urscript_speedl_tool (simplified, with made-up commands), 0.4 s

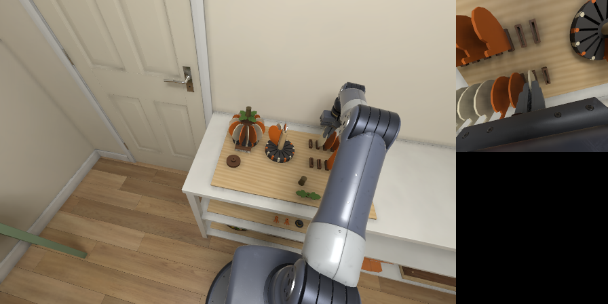R 449 647 603, 0 100 1, -98 0 22, 3. Base. Camera 1588, 0 79 61, 100 0 0

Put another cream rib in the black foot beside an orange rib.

speedl(in_tool([0.030, 0.046, -0.134, 0.00, 0.00, 0.04]), a=5)
rq_move(254)
set_base([0.000, 0.000, 0.000])
